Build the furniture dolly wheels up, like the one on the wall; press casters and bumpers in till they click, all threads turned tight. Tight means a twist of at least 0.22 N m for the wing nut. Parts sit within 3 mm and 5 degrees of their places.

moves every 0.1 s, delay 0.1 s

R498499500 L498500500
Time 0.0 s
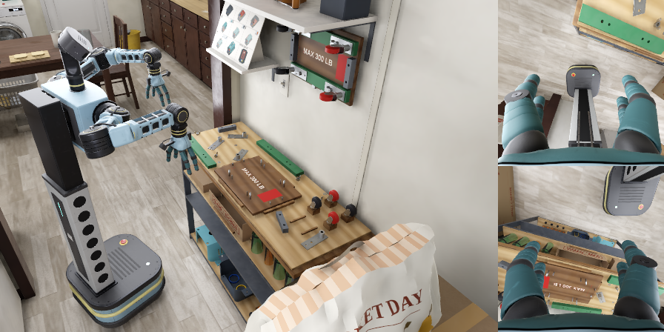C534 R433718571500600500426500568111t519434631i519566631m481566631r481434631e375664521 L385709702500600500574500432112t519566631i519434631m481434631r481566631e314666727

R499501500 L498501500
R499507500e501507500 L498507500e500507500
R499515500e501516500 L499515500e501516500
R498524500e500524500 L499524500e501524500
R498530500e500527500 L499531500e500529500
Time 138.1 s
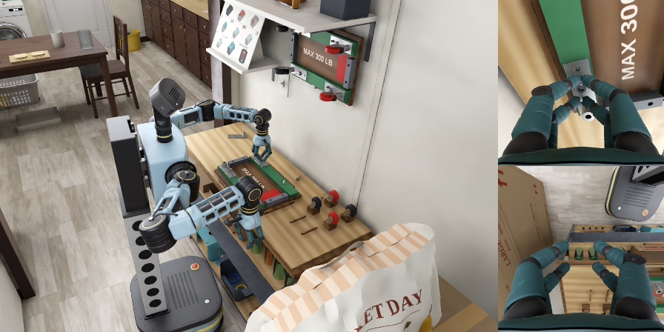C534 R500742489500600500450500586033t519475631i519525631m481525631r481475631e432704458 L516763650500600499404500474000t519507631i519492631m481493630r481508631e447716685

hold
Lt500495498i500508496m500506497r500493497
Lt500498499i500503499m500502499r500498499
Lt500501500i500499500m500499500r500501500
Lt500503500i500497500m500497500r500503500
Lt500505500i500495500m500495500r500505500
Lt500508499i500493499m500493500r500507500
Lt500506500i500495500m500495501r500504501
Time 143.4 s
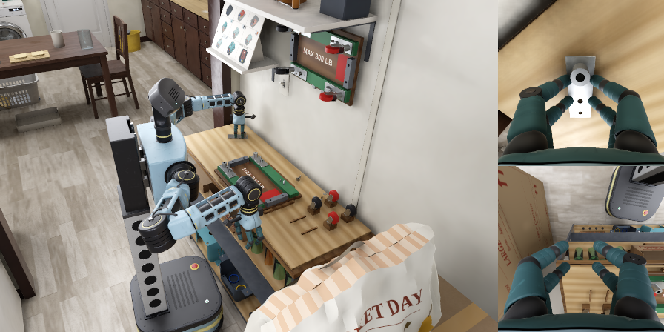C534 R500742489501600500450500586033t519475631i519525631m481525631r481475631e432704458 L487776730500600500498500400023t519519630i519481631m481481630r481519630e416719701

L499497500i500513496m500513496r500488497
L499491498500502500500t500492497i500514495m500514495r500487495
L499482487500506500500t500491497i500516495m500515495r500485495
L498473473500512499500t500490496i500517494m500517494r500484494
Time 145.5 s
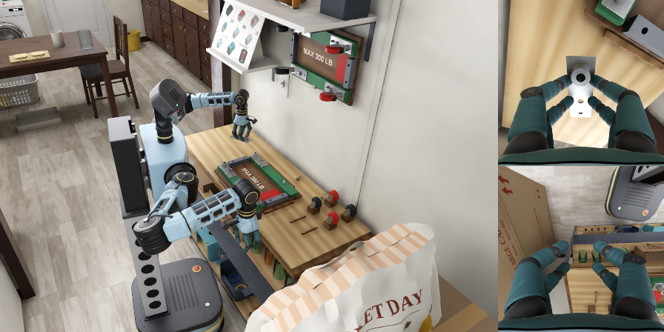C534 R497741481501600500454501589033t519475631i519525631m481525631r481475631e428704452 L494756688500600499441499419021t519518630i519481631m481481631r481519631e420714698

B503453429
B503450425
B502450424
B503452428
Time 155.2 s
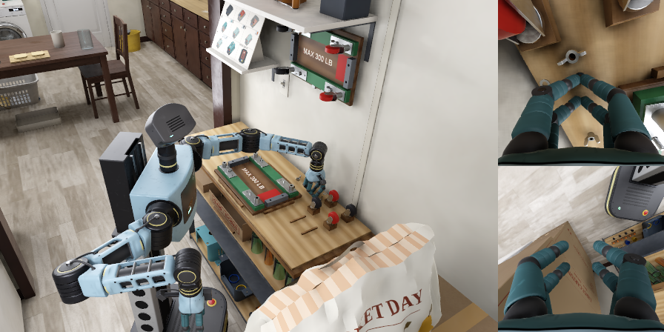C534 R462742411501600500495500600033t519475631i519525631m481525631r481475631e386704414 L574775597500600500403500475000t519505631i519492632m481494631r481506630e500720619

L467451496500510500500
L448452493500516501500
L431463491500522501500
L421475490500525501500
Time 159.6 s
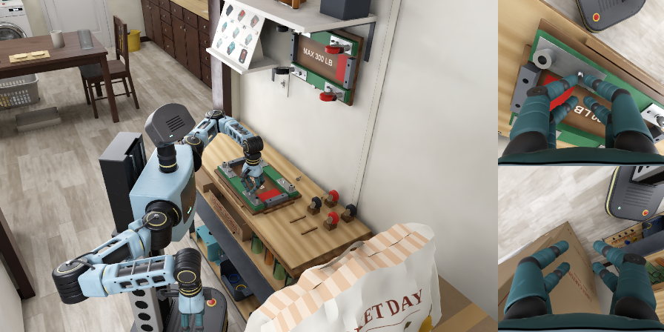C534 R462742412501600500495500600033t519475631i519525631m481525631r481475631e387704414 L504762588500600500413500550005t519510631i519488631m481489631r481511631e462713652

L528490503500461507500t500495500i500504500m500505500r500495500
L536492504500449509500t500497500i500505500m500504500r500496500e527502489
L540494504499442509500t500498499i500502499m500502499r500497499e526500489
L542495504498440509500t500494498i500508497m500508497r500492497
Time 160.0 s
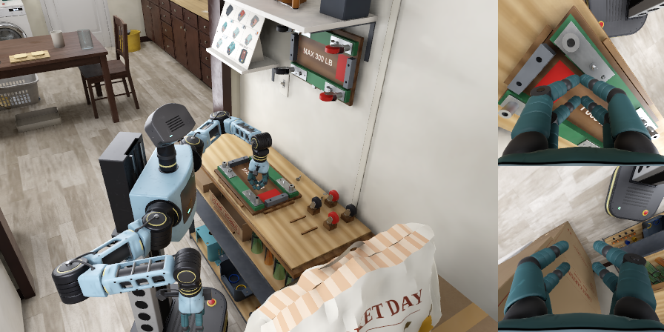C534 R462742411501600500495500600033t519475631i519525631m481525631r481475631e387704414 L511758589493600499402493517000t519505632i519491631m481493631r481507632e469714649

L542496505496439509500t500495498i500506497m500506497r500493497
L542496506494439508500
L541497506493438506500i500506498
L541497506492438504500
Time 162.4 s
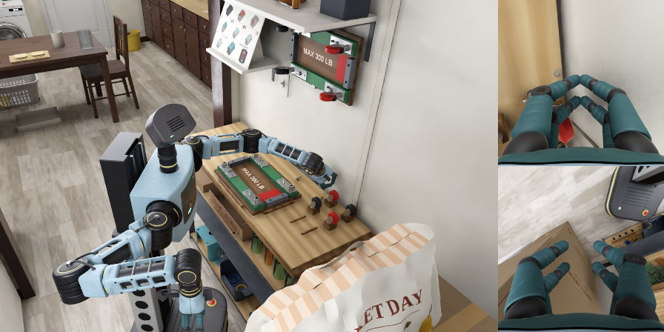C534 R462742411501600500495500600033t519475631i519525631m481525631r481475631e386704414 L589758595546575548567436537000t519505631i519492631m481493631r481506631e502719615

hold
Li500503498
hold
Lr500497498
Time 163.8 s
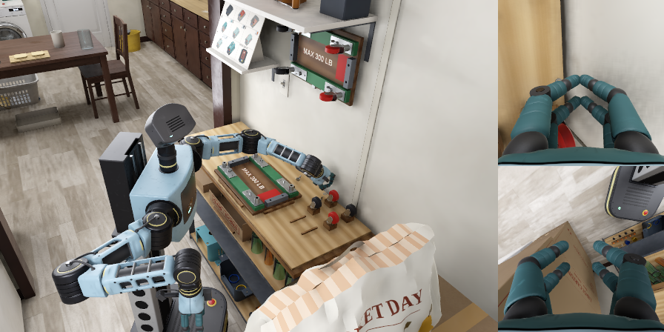C534 R461742411501600500495500600033t519475631i519525631m481525631r481475631e386704414 L587763600546574550565434538000t519505631i519492630m481493630r481506631e501721618

L497525507
L498514502
hold
L499503500
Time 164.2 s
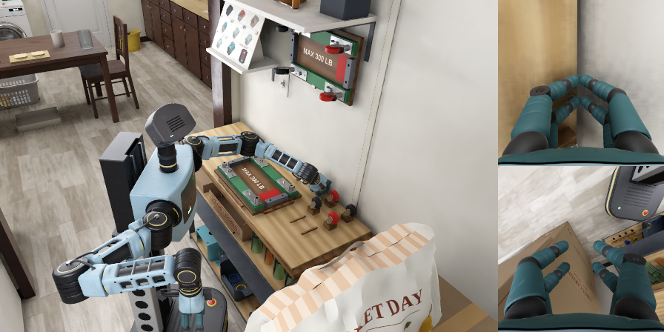C534 R462742411501600500495500600033t519475631i519525631m481525631r481475631e386704414 L586774603546574550565434538000t519505631i519492630m481493630r481506631e499725620

hold
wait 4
L499500500
L498501500
L496501499
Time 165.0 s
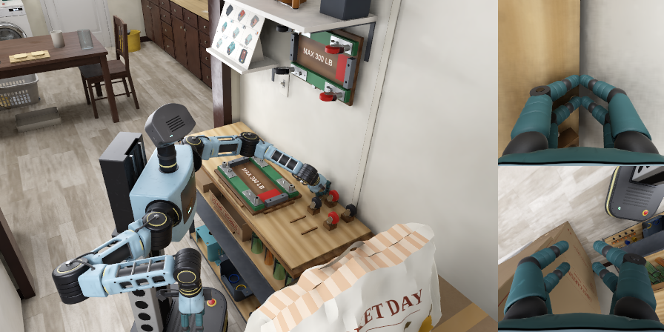C534 R462742411501600500495500600033t519475631i519525631m481525631r481475631e387704414 L586775603546574549565434538000t519505631i519492630m481494630r481507631e499726620

L494501498
L492500497t500499499
L490500495m500501500r500497498
L488501494
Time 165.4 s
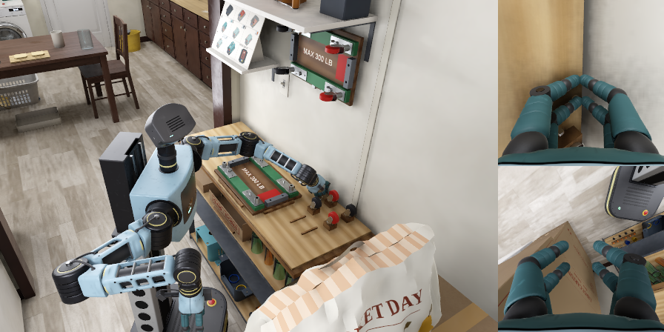C534 R462742411501600500495500600033t519475631i519525631m481525631r481475631e387704414 L584775602546574549565434538000t519505631i519492630m481495629r481507631e498726621

L487501494t500498499
L487501494
L487501493
L489501495
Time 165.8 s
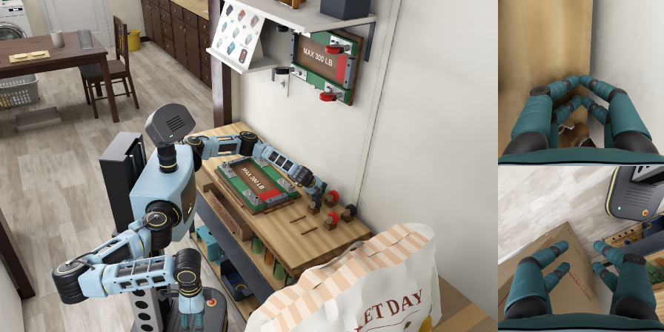C534 R462742411501600500495500600033t519475631i519525631m481525631r481475631e387704414 L580775600546574549565434538000t519505630i519492630m481495629r481508630e497726622

L493500497
hold
Lm500500499
hold
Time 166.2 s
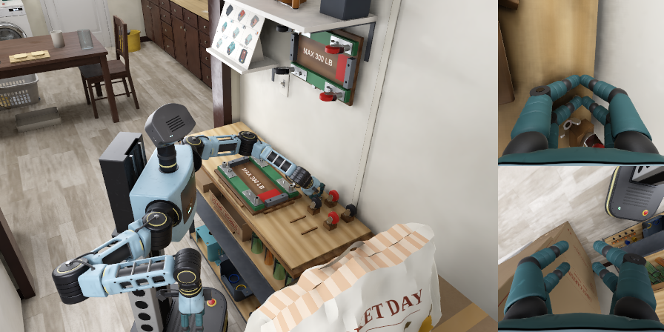C534 R462742411501600500495500600033t519475631i519525631m481525631r481475631e387704414 L578775599546574549565434538000t519505630i519492630m481495629r481508630e497726623

hold
hold
L499497501
L499493501499501500500
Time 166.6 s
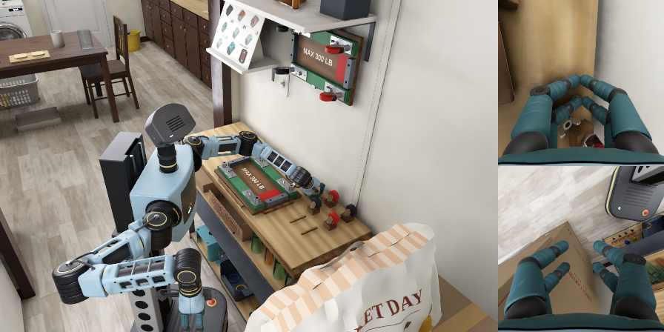C534 R462742411501600500495500600033t519475631i519525631m481525631r481475631e387704414 L578775599546574549565434538000t519505630i519492630m481495629r481508630e497726623

L499487501
L499483501498500501500m500501500r500497499
L499482501490497508500t500501500i500500499m500498501r500501500
L500484501480493517500t500508501i500495501m500492502r500507501
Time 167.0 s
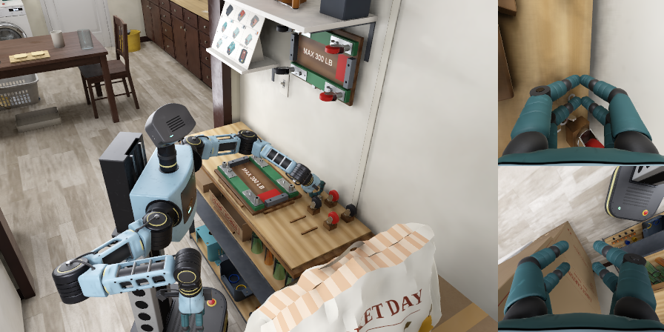C534 R462742411501600500495500600033t519475631i519525631m481525631r481475631e387704414 L578772599545575548566435539000t519505630i519492630m481493629r481507630e497725624

L501486502469490526500t500511501i500491501m500488502r500511501
L500487502462489530500m500490501
L500487501462489527500t500505500m500495501
L499489501466491522500i500498500m500499500r500501500
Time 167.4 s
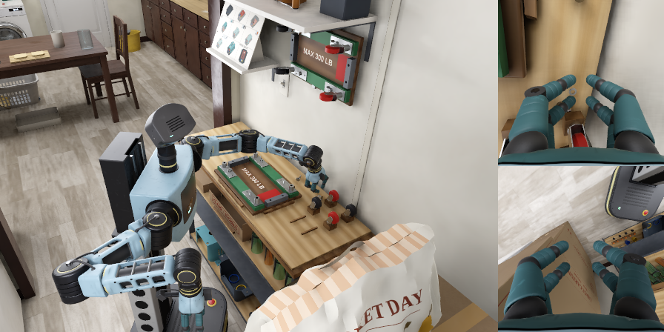C534 R462742411501600500495500600033t519475631i519525631m481525631r481475631e386704414 L578768599517596524573471562015t519516631i519484631m481483631r481517631e499722621

L499493500478494514500
L499497500488497507500t500499500i500501500m500501500
L499499500r500499500
Lm500501500r500499500
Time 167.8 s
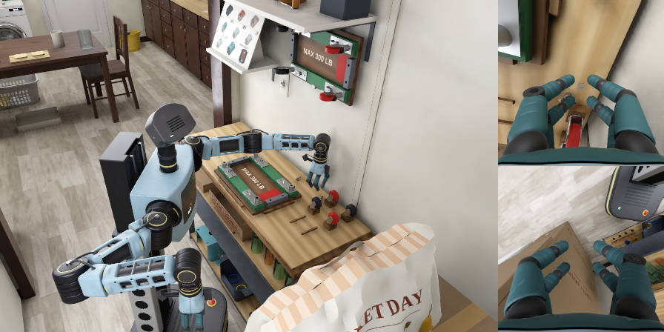C534 R462742411501600500495500600033t519475631i519525631m481525631r481475631e386704414 L577766598500600500571500570016t519516631i519484631m481483631r481517631e503719615

L499499501m500501500
Lr500499500
L499508501i500501500m500501500r500499500
L500524501
L500532502501500500500
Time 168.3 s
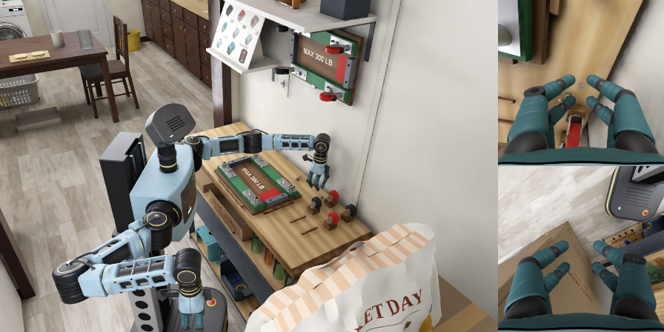C534 R462742411501600500495500600033t519475631i519525631m481525631r481475631e386704414 L577767598501600500571500570015t519515631i519485631m481484631r481516631e503719615

L499530502
L499518501
hold
hold
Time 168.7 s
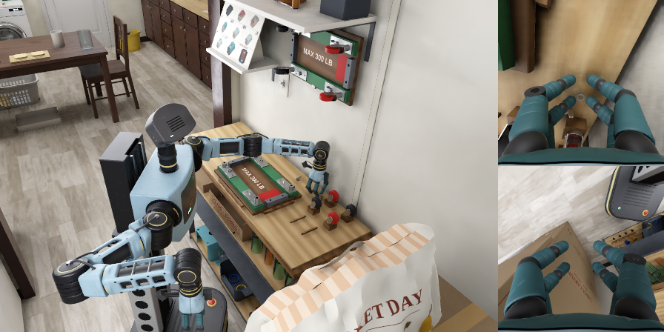C534 R462742411501600500495500600033t519475631i519525631m481525631r481475631e386704414 L578776599500600500571500570014t519515631i519485631m481485631r481515631e502723614

hold
L499500501
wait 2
L499500500
Lt500495500i500505500m500505500r500495500
L499501500
Lt500494500i500505500m500505500
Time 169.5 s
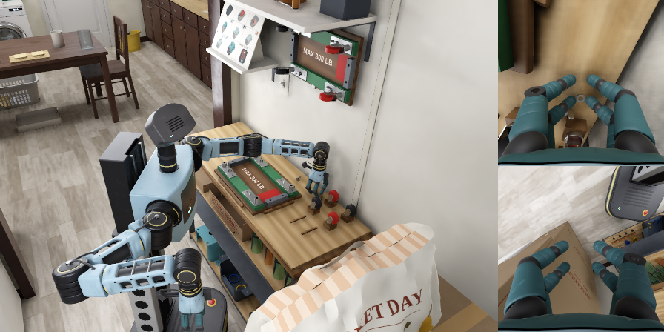C534 R462742411501600500495500600033t519475631i519525631m481525631r481475631e386704414 L578776599500600500571499570013t519515631i519486631m481485631r481515631e502723614

Lt500494500i500505500m500506500r500495500
Lt500494500i500505500r500495500
Lt500495500i500505500m500506499r500495500
L500501502i500504500m500507499r500495500
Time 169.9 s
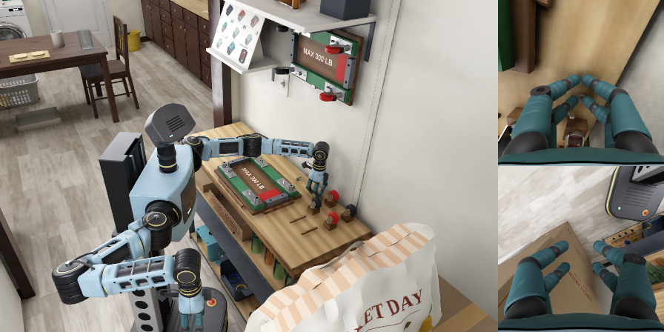C534 R461742411501600500495500600033t519475631i519525631m481525631r481475631e387704414 L577776598500600500571500570000t519507631i519492631m481489632r481509631e502723614

Lt500495498i500506497m500507497r500495498
Lt500493497i500511495m500510496r500492496
Lt500493497
hold
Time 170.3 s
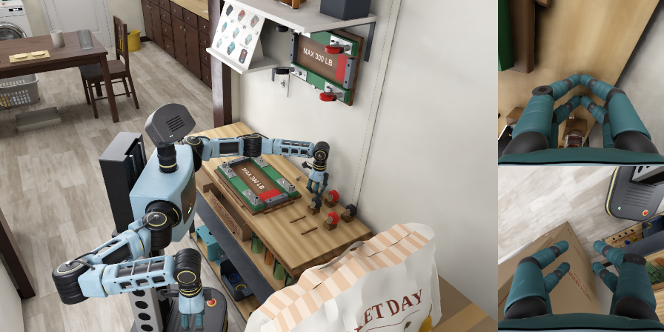C534 R462742411501600500495500600033t519475631i519525631m481525631r481475631e387704414 L578776598500600500571500570000t519505631i519493631m481493631r481506631e502723614

hold
L499497501
L499494501
L496487502
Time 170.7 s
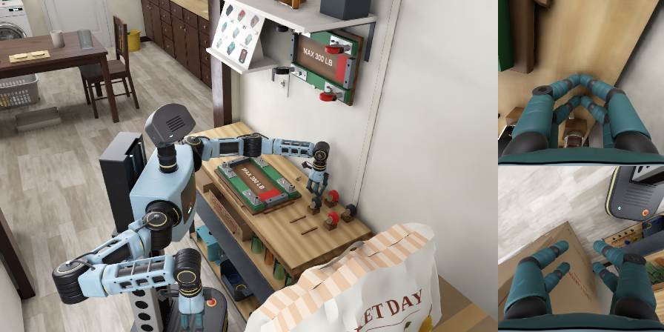C534 R462742411501600500495500600033t519475631i519525631m481525631r481475631e387704414 L578776599500600500571499570000t519505631i519493631m481493631r481507631e502723614

L489479503
L469470508
L448463514
L430463520499500501500
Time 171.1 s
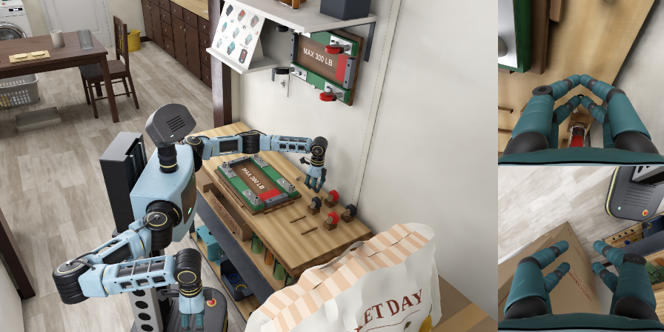C534 R462742411500600500495500600033t519475631i519525631m481525631r481475631e386704414 L573769600501600501571499570000t519505631i519493631m481493631r481507631e500722618

L420467522
L419477522t500496498i500507497m500506497r500495498
L425487520i500506497
L444496514t500497498
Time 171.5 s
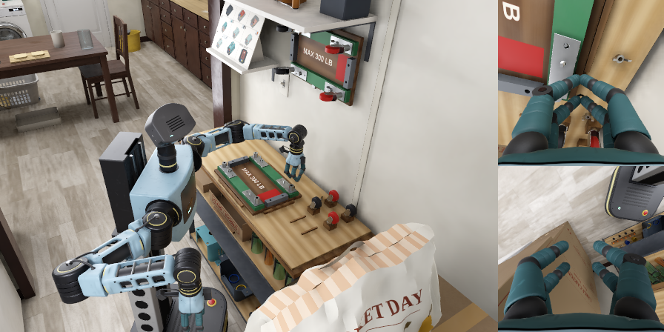C534 R461742412501600500495500600033t519475631i519525631m481525631r481475631e386704414 L549759607502600500571499570000t519505631i519493631m481493631r481507631e484720639

L465502509m500506498
L484505504
L494505502i500505498
L498503501
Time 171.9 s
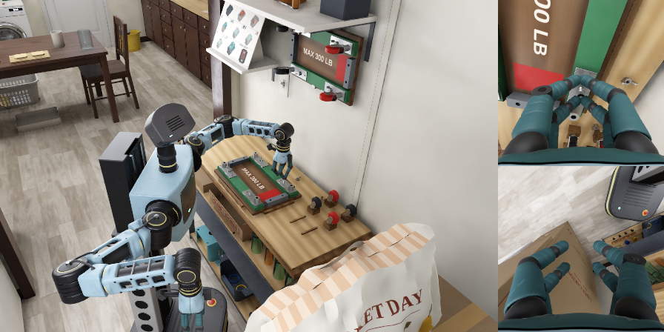C534 R462742412501600500495500600033t519475631i519525631m481525631r481475631e387704414 L538759610500600500571500570000t519505631i519493631m481493631r481507631e472718647

Lt500497499
hold
hold
L499501500
L499503500
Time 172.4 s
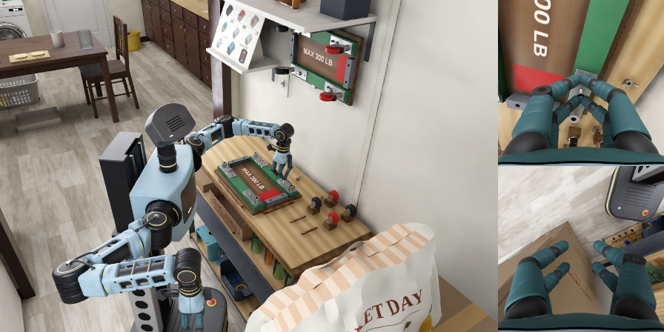C534 R462742412501600500495500600033t519475631i519525631m481525631r481475631e387704414 L538760610500600500571500570000t519505631i519493631m481493632r481507631e472718647

L498504501i500504498
L498504501t500498499
L498504501
L499504500t500498498
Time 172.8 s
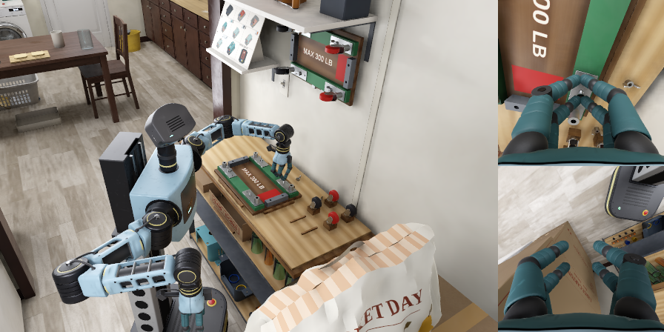C534 R462742412501600500495500600033t519475631i519525631m481525631r481475631e387704414 L537761610500600500571500570000t519506631i519493631m481493632r481507631e472718647

L499504500
L500503500
L499503500
hold
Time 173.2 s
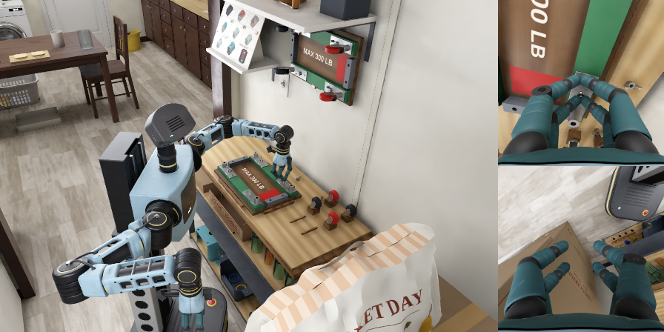C534 R462742412501600500495500600033t519475631i519525631m481525631r481475631e387704414 L537763610500600500571501570000t519506630i519493631m481493632r481507631e472719647

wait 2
Lt500498500i500503499m500505498r500495498
Lt500503500i500498499m500501498r500499499
Lt500509500i500492500m500495499r500505499
Lt500511500i500489500m500492500r500508500
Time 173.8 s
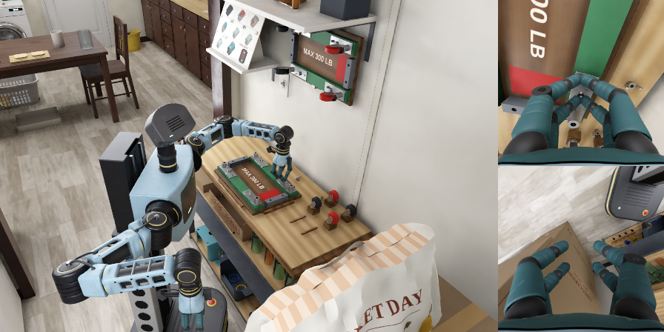C534 R462742412501600500495500600033t519475631i519525631m481525631r481475631e387704414 L537763610500600500571500570000t519507631i519493631m481493631r481507631e472719647

Li500491501r500509501
Li500496501r500505501
L499497500t500501500i500499500r500502500
L499491500t500499500
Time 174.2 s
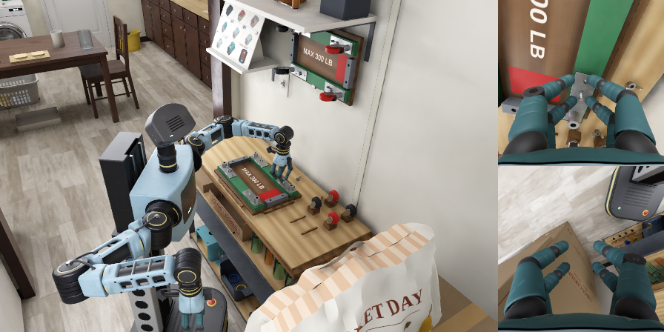C534 R462742412501600500495500600033t519475631i519525631m481525631r481475631e387704414 L537763610500600500571500570018t519517631i519483631m481486631r481515631e472719647

L501487502500497500500i500501500
L504487504500490500500
L510491508500478500500t500499500
L518495513500463500500
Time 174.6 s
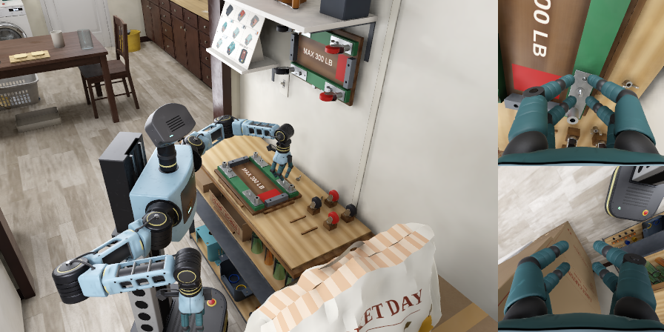C534 R462742412501600500495500600033t519475631i519525631m481525631r481475631e387704414 L538760610500600500569500573017t519516631i519484631m481485631r481515631e472718647

L524499518500451499500t500499500i500501500
L528503520501444499500
L529505522501441500500
L529507522501440500500
